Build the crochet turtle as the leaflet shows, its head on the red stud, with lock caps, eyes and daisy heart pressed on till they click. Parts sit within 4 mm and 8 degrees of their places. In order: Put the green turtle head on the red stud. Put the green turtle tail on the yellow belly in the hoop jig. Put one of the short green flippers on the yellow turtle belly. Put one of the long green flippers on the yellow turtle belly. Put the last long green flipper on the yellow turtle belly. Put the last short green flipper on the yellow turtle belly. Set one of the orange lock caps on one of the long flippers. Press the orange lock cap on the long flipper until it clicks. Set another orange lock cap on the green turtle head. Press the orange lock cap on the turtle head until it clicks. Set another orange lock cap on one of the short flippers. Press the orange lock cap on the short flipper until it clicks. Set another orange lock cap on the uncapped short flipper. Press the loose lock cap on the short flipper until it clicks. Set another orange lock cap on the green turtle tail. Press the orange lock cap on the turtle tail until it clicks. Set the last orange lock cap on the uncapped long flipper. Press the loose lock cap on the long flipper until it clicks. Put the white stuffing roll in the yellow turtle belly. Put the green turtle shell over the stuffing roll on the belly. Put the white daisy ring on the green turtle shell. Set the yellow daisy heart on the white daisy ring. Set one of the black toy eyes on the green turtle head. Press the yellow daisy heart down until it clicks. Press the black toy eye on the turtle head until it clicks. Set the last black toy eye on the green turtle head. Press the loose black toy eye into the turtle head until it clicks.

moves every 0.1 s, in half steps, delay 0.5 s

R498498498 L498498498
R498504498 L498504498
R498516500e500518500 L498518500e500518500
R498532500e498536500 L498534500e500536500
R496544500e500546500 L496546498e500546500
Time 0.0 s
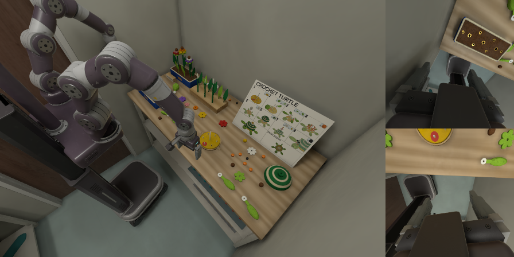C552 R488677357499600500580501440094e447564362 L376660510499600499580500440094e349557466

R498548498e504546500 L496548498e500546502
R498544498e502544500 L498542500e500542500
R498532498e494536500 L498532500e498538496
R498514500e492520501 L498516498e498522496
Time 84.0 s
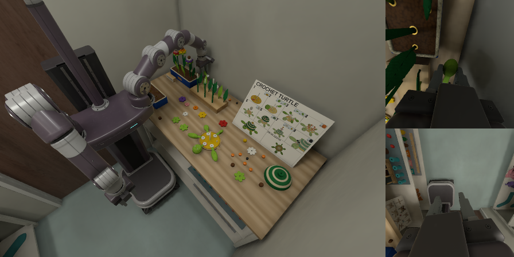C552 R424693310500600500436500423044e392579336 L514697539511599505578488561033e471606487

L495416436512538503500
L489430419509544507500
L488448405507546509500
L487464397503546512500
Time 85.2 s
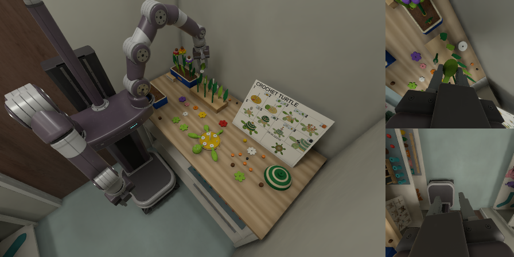C552 R424693309500600500436500423044e392579336 L511661498512599513599490489033e459567455

L510540401497544508500
L516546400495546506500
L522550404495544506500
L524556406495544506500
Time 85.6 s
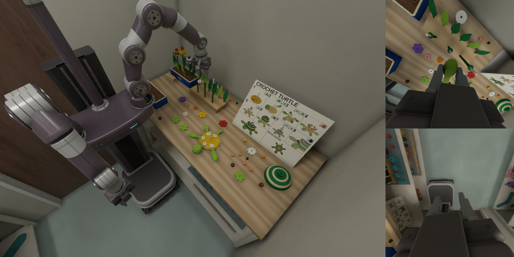C552 R424693309500600500436500423044e392579336 L510664472508599509588497453033e457563443

L529558409492546505500
L531560411492546505500
L533562413492544505500
L535562415492542503500
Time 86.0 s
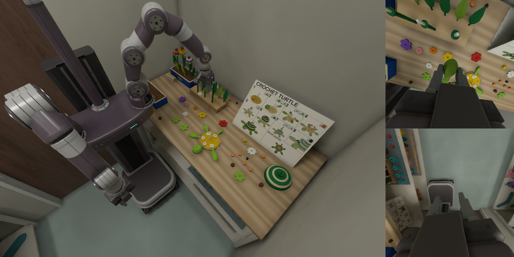C552 R424693309500600500437500423044e392579336 L514674451504600505569501427033e464566437

L535562415492544503500
L535562415492544501500
L535562415490544501500
L535560417490542501500
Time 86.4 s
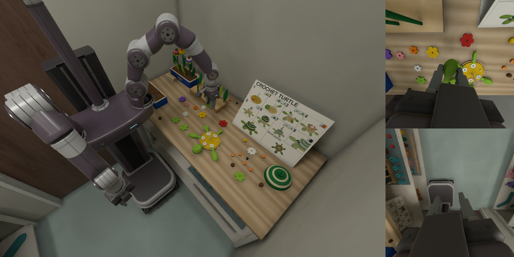C552 R424693309500600500437500423044e392579336 L520685435500600501545501411033e473572432

L532554425492538499500
L525546436494532499500
L518534450494524499500
L513524465494518499500
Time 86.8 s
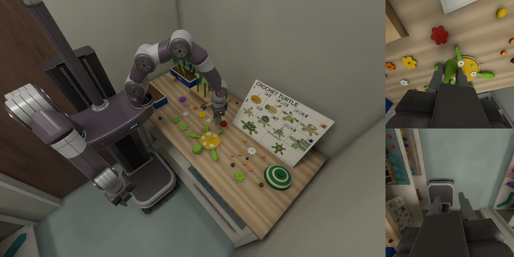C552 R424693309500600500437500423044e392579336 L528699417497600496514497401033e485584424

L508516475496512500500
L503510486498506500500
L501504492500504498500
hold
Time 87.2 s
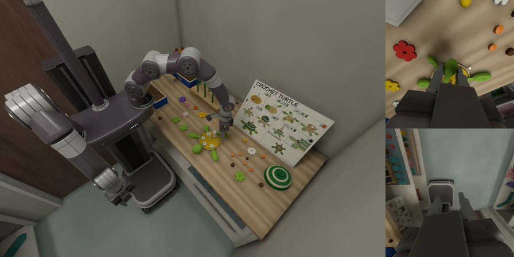C552 R424693309500600500437500423044e392579336 L535711401494600492487491401033e494599414

hold
L498498500
hold
hold
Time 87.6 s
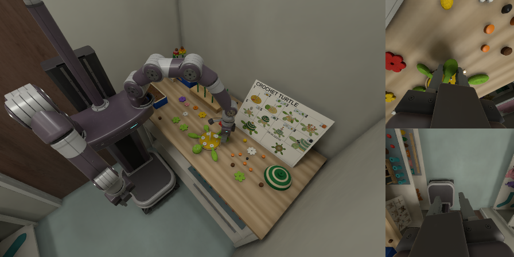C552 R424693309500600500437500423044e392579336 L536713397493599491481490402033e496602413

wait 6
L498498502
hold
hold
hold
L497500492
L497502482
L498504480
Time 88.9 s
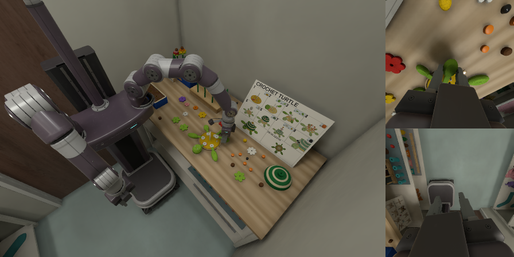C552 R424693309500600500437500423044e392579336 L536714397494599491480490403033e496603412

L499504482
L499502488498500500500
L500502494
L498502496
L498504498
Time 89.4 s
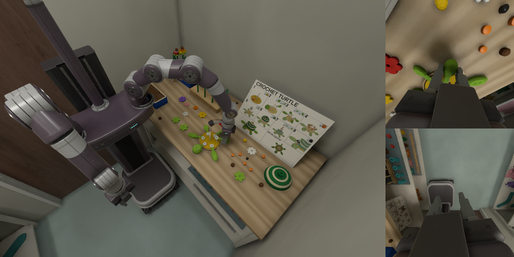C552 R424693309500600500437500423044e392579336 L536714395494599491480490403033e496603411

L498504500
L498506500
L496506500
L496504500
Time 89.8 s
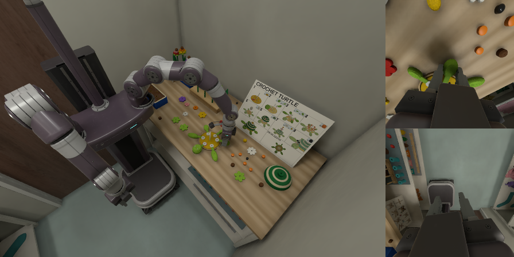C552 R424693309500600500437500423044e392579336 L537716392494599490480489403033e496605410

L498502500
hold
hold
hold
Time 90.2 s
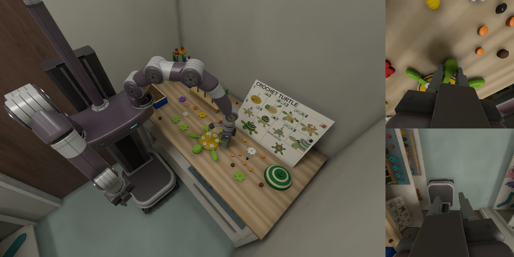C552 R424693309500600500437500423044e392579336 L537717392493599490480489403033e496606410

hold
L496502500
L496506500
L498506500
L498502500500500500511
L498498500
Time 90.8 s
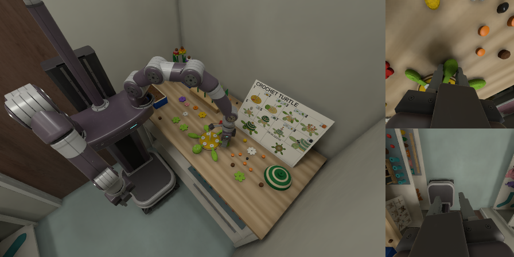C552 R424693309500600500437500423044e392579336 L537718392494599490480489403033e497607409

hold
hold
hold
hold
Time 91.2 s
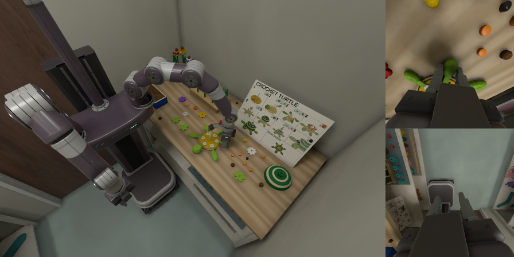C552 R424693309500600500437500423044e392579336 L537719392494599490480489403033e497608409

L498486500
L498474498500502500500
L505464488502510498500
L514460473504518496500
L522468454507530493500
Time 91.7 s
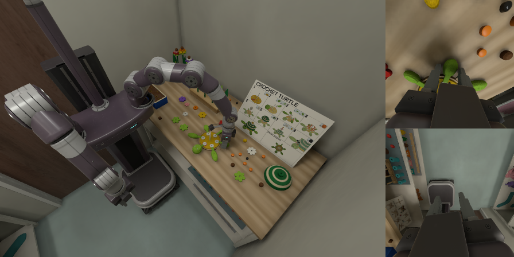C552 R424693309500600500437500423044e392579336 L537719392494599490480489403044e497608409

L529478443509540491500
L529486443507538491500
L524492454505530494484
L517496466504520496500
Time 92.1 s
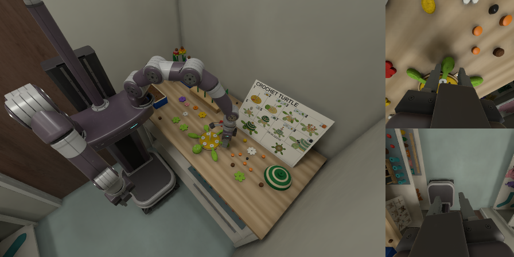C552 R424693309500600500436500423044e392579336 L538713389494600492473491404044e495604408

L510496477502512496500
L505496488
L501498494500504498500
hold
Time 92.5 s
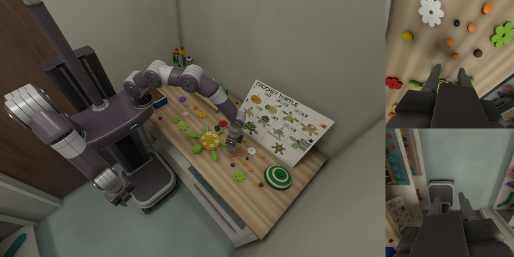C552 R424693309500600500437500423044e392579336 L544710379498600498450497413042e495607401

hold
hold
hold
hold
